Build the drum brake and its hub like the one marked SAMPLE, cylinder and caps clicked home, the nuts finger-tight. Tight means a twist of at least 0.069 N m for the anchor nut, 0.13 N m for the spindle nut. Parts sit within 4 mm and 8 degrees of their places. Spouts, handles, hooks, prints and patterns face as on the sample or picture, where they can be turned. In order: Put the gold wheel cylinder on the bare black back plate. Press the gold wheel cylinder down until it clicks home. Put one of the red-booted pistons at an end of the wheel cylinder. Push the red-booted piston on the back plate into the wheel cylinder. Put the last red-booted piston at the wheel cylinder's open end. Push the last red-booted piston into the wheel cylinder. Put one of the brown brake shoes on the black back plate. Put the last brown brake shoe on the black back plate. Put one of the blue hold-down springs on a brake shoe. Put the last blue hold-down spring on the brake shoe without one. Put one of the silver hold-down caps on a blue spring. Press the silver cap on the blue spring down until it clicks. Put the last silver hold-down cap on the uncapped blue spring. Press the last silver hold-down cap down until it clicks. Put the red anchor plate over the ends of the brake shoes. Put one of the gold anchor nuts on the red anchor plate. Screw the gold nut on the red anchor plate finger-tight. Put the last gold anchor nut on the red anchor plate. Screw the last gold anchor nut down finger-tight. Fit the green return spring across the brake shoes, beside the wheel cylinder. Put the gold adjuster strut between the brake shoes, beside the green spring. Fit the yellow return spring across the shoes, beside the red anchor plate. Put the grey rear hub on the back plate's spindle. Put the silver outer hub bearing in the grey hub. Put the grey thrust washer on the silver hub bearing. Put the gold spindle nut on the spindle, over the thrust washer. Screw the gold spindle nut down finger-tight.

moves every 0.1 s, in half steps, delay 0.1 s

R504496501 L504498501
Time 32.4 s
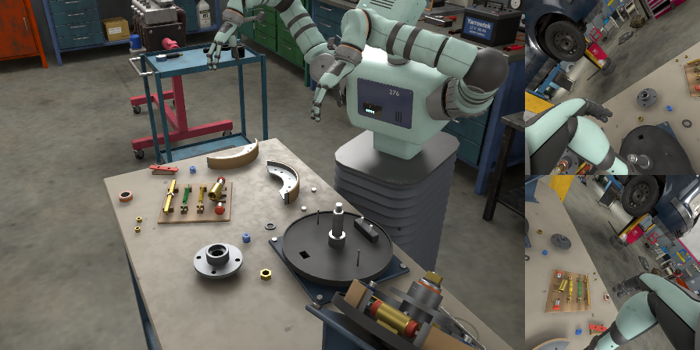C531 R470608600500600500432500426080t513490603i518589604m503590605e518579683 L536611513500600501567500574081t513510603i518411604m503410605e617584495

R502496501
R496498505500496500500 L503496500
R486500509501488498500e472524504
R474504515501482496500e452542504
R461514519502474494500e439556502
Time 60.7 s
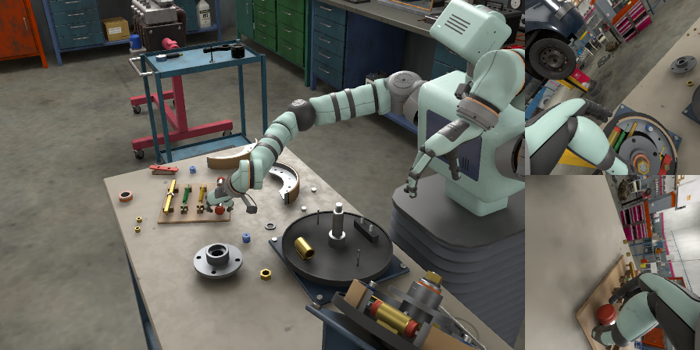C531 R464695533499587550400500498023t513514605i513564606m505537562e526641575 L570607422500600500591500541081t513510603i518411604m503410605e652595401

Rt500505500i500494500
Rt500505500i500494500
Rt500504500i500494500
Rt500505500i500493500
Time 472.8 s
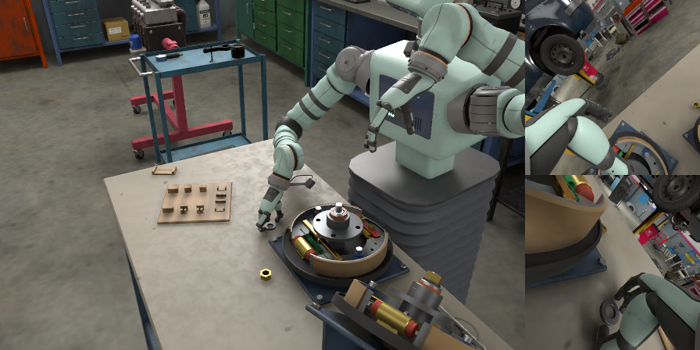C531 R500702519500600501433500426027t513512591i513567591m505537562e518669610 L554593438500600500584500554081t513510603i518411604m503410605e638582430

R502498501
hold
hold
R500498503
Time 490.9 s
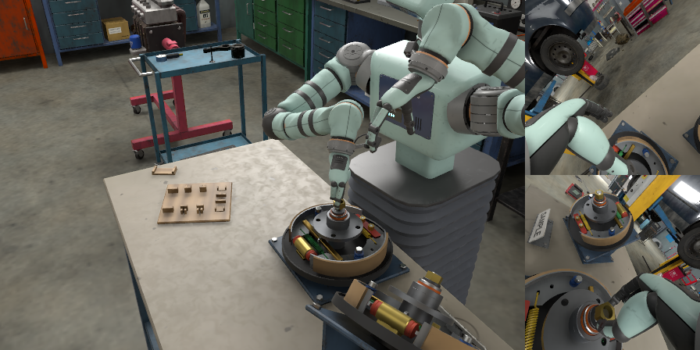C531 R541660486500600500465500406011t513523604i513555605m505538553e508643564 L554593438500600500584500554081t513510603i518411604m503410605e638581430

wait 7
Rt501507498i501493498
Rt500501500i500499500
Rt500499500i500501500
Rt500499500i500502500
Rt500498500i500502500
Rt500498500i500503500
Rt500497500
Ri500502500m500499502
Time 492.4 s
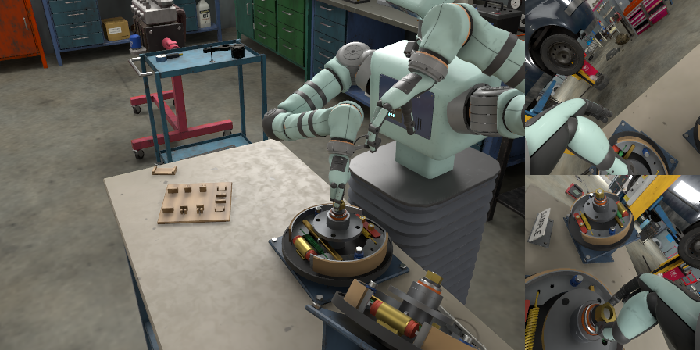C531 R541660485500600500465500406016t512519604i513559605m505538553e508643564 L554593438500600500584500554081t513510603i518411604m503410605e638581430

Ri500502500m500499506
Rm500499507
R493496512m500499506
R481494528m500500504
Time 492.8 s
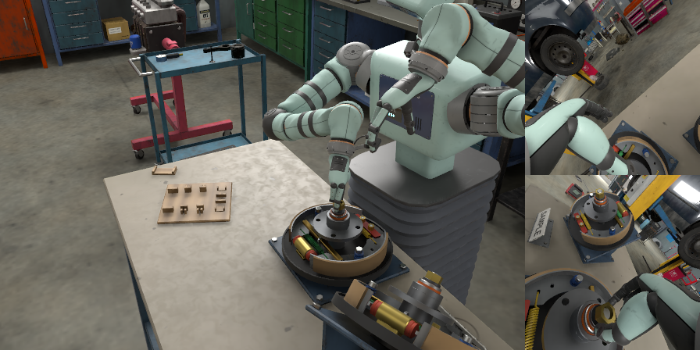C531 R541660486500600500465500406018t512518604i513561605m505536559e508643564 L554593438500600500584500554081t513510603i518411604m503410605e638581430

R477492520
R477494490
R506496469m500500501
R551498465
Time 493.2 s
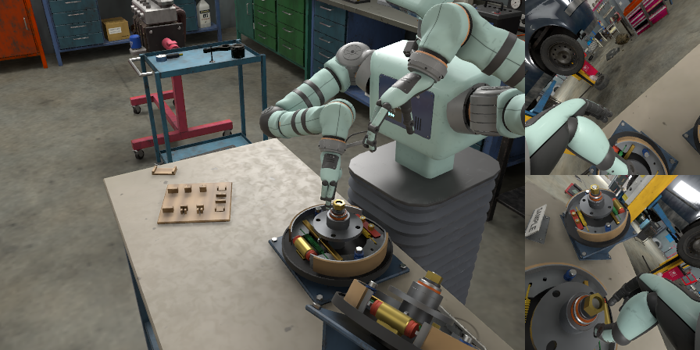C531 R536659486500600500465500406019t512517604i513561605m506536561e506643567 L554593439500600500584500554081t513510603i518411604m503410605e638581430

R564498485
R544498518t503504500
R501496538t502502500
R452496541e477514550
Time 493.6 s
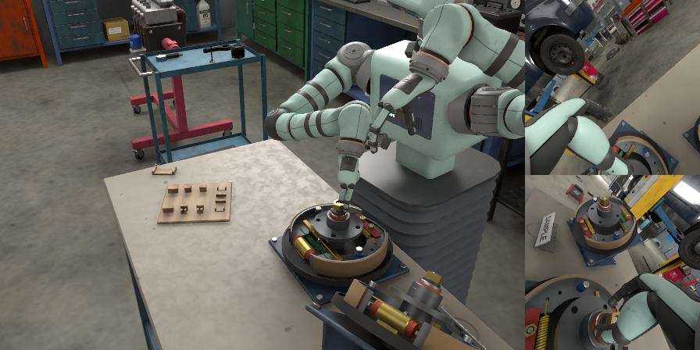C531 R546660485499600500465499406019t512517604i513561605m506536562e509642560 L555593438500600500584500554081t513510603i518411604m503410605e638581430

R437498521
R456500489
R501498468
R552496464
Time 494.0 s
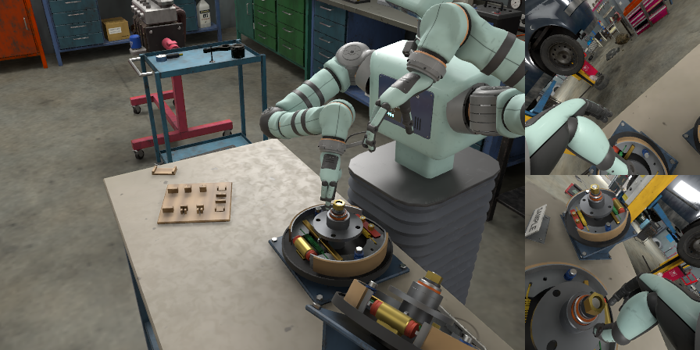C531 R536660486500600500465500406019t513517604i513562605m506536562e506643567 L554593439500600500584500554081t513510603i518411604m503410605e638581430

R565496483
R545496516
R500496537
R451498543
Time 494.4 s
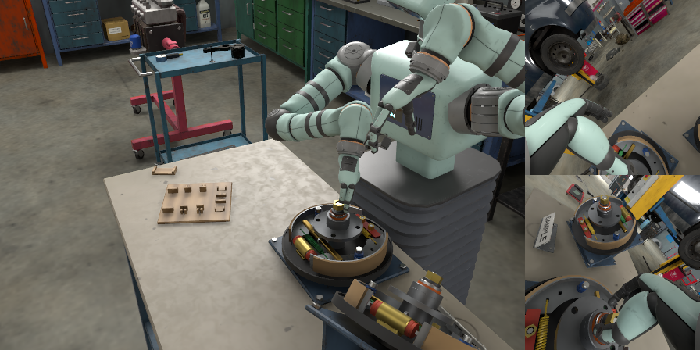C531 R547660484499600500465500406019t513517604i513562605m506536562e510642560 L555593438500600500584500554081t513510603i518411604m503410605e638581430

R436498522e482512541
R457498491
R501498468
R552498464
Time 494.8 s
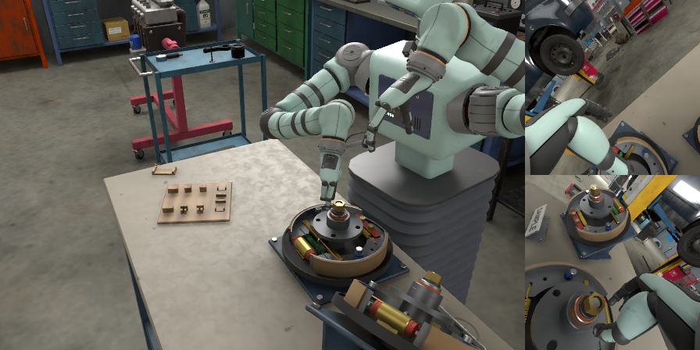C531 R536660486500600500465500406019t513517604i513562605m505536562e506644567 L554593439500600500584500554081t513510603i518411604m503410605e638582429

R566496485
R545496516
R500498537
R449498542
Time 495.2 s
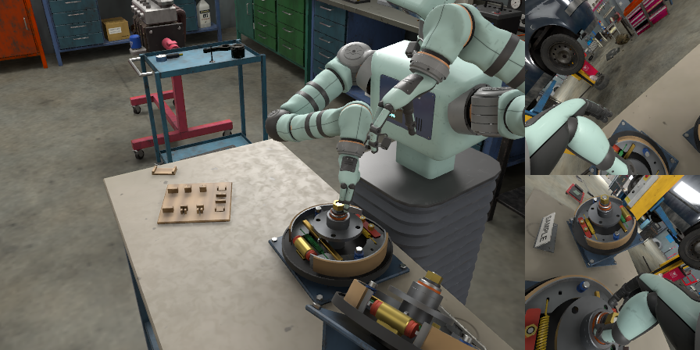C531 R547660485499600500465499406019t513517604i513562605m505536562e510642560 L555593438500600500584500554081t513510603i518411604m503410605e638582430

R436498522
R457498491e500506507
R502496467e518502473
R552496464e527496450
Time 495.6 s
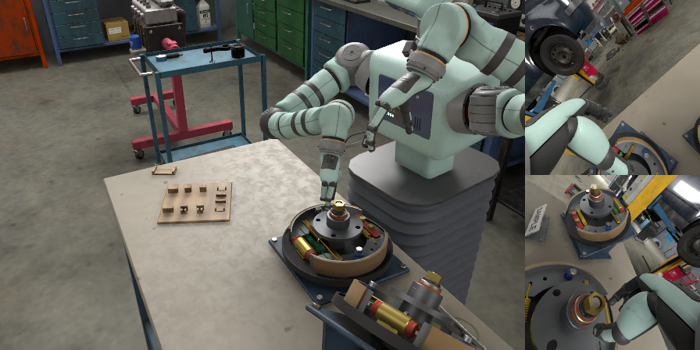C531 R536660486500600500465500406019t513517604i513562605m505536562e506644567 L554593439500600500584500554081t513510603i518411604m503410605e638582429

R566498485
R545498516
R500496537
R449498542
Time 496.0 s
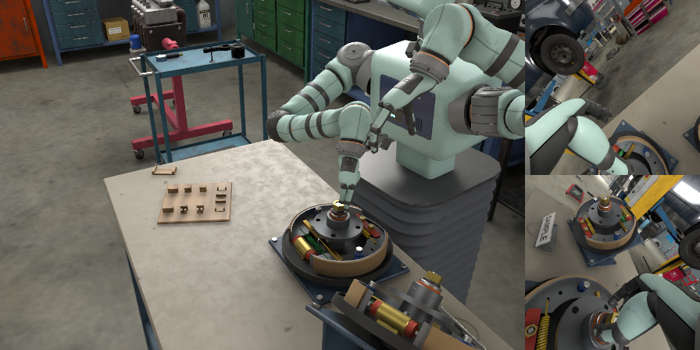C531 R547660485499600500465499406019t513517604i513562605m505536562e510643560 L555593438500600500584500554081t513510603i518411604m503410605e638582430

R436498522
R457498491
R502496467
R552496464
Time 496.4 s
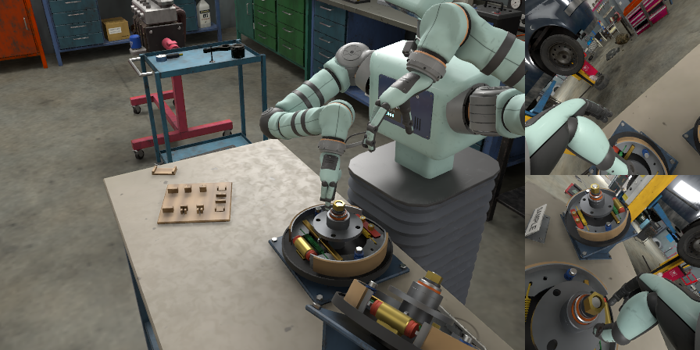C531 R536660486500600500465500406019t513517604i513562605m505536562e506644567 L554593439500600500584500554081t513510603i518411604m503410605e638582429

R566496485e526502462
R545498516
R500498537
R449498542
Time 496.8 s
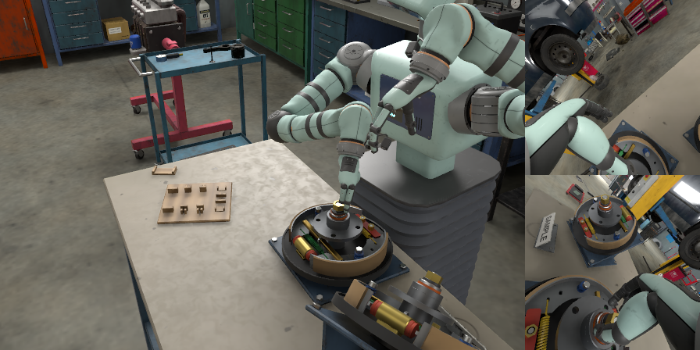C531 R547660485499600500465500406019t513517604i513562605m506536562e510643560 L555593438500600500584500554081t513510603i518411604m503410605e638581430

R436498522
R457498491
R501496468
R552496464
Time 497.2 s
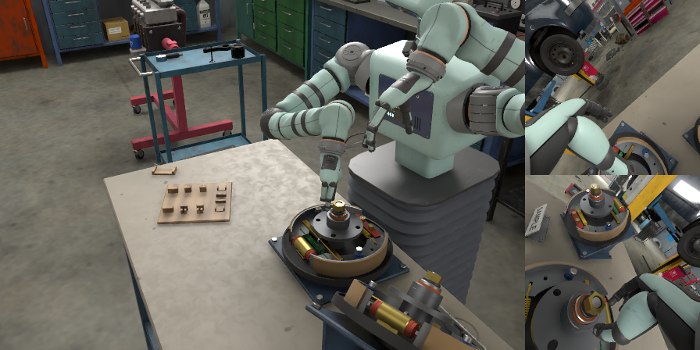C531 R536660487500600500465500406019t513517604i513562605m505536562e507644567 L554593439500600500584500554081t513510603i518411604m503410605e638581429

R566496485
R545496516e510508490
R500498537
R449498542
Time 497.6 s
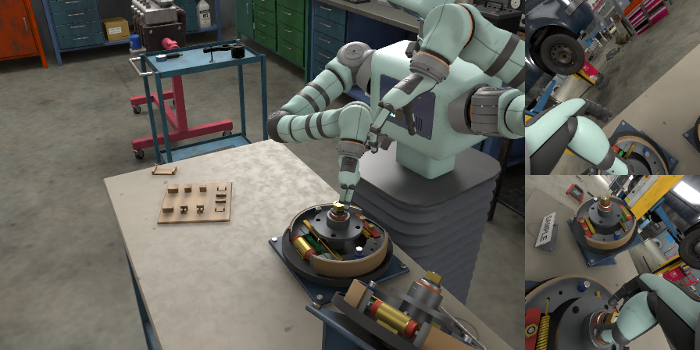C531 R547660485499600500465500406019t513517604i513562605m506536562e510643560 L555593438500600500584500554081t513510603i518411604m503410605e638581430

R436498522
R457498491
R502496467
R552496464
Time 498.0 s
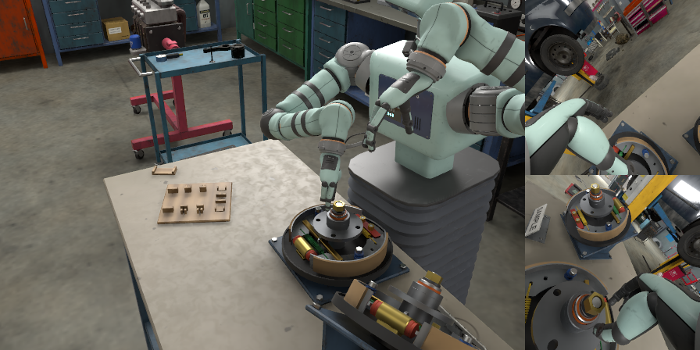C531 R536660486500600500465500406019t513517604i513562605m505536562e507644567 L554593439500600500584500554081t513510603i518411604m503410605e638581430

R564498485
R545498516
R500496537e492512524
R451496543
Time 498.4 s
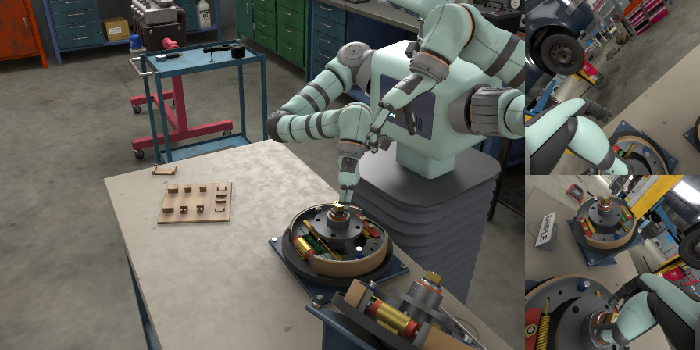C531 R547660485499600500465500406019t513517604i513562605m505536562e510643561 L555593438500600500584500554081t513510603i518411604m503410605e638581430

R436498522
R456500489
R501498468
R552496464
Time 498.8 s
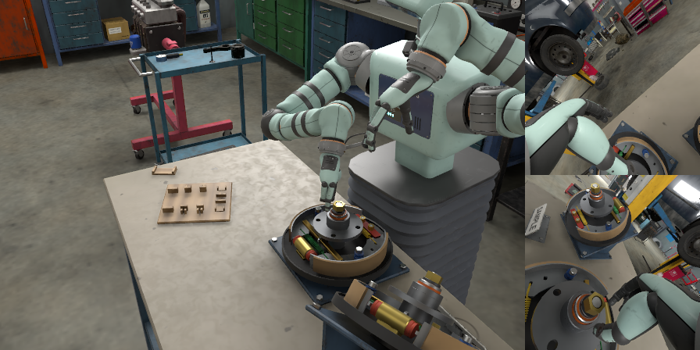C531 R536660486500600500465500406019t513517604i513562605m505536562e507645567 L554593439500600500584500554081t513510603i518411604m503410605e638581430

R566496485
R545496516
R500498537
R449498542e476514549
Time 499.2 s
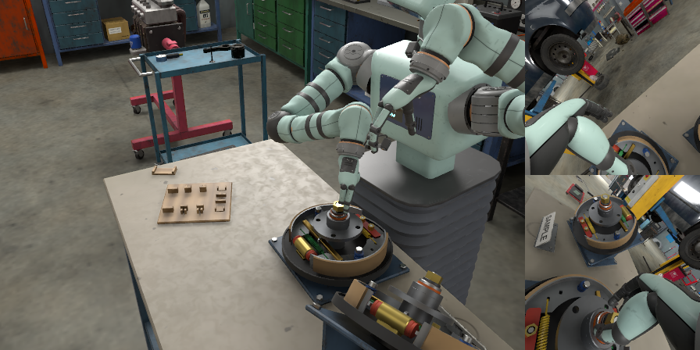C531 R547660485499600500465500406019t513517604i513562605m505536562e511644561 L555593438500600500584500554081t513510603i518411604m503410605e638581430

R437496521
R457498491
R501498468
R552496464
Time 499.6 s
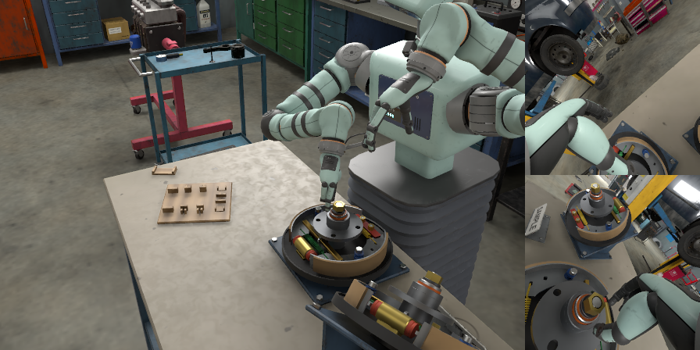C531 R536661486500600500465500406019t513517604i513562605m505536562e507645567 L554593439500600500584500554081t513510603i518411604m503410605e637582429

R562496474
R536496489
hold
hold
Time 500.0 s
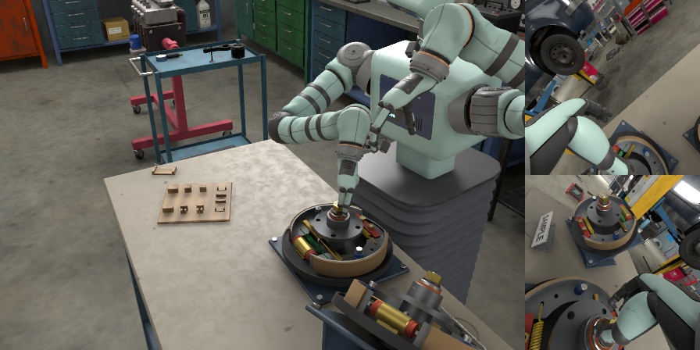C531 R546660481499600500465500406019t513517604i513562605m505536562e511644559 L555593438500600500584500554081t513510603i518411604m503410605e638582430

hold
hold
R510498520
R510498537
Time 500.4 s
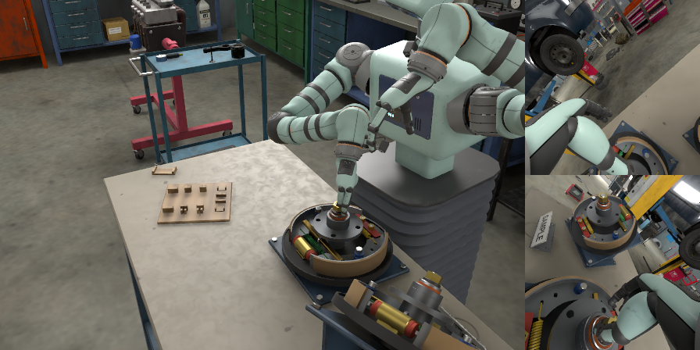C531 R545660482500600500465500406019t513517604i513562605m505536562e511644559 L554593438500600500584500554081t513510603i518411604m503410605e638582429

R473498542
R439496535e477512550
R444498505
R475498476
